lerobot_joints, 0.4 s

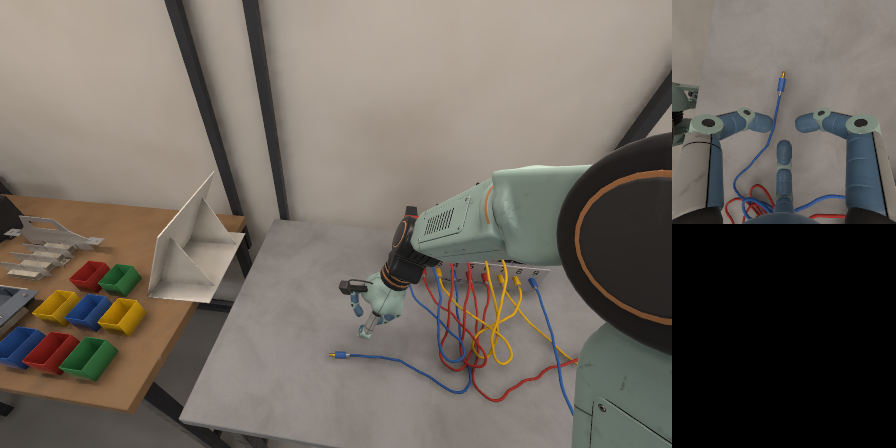R joints -17 20 116 25 44 11, 377 204 993, -12 30 -95, 96 -19 -18, 28, tips 0 -22 133, 19 11 133, -19 11 132. Torso joints 305. Base. Camera 53 222 1565, 75 11 -66, 14 -99 0
{"j1.pos": -17.3, "j2.pos": 19.8, "j3.pos": 115.7, "j4.pos": 25.4, "j5.pos": 43.7, "j6.pos": 10.5, "grip.pos": 20, "thumb_x.pos": 0.0, "thumb_y.pos": -22.1, "thumb_z.pos": 132.6, "index_x.pos": 19.2, "index_y.pos": 11.3, "index_z.pos": 132.5, "middle_x.pos": -18.9, "middle_y.pos": 11.3, "middle_z.pos": 132.4, "t1.pos": 304.7, "forward.pos": 0.0, "left.pos": 0.0, "turn_left.pos": 0.0}

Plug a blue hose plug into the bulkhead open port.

{"j1.pos": -12.9, "j2.pos": 22.1, "j3.pos": 120.1, "j4.pos": 42.2, "j5.pos": 42.5, "j6.pos": 16.0, "grip.pos": 20, "thumb_x.pos": 0.0, "thumb_y.pos": -21.7, "thumb_z.pos": 133.1, "index_x.pos": 19.3, "index_y.pos": 11.3, "index_z.pos": 132.5, "middle_x.pos": -18.3, "middle_y.pos": 11.0, "middle_z.pos": 132.0, "t1.pos": 304.7, "forward.pos": 0.1, "left.pos": -0.1, "turn_left.pos": 0.0}
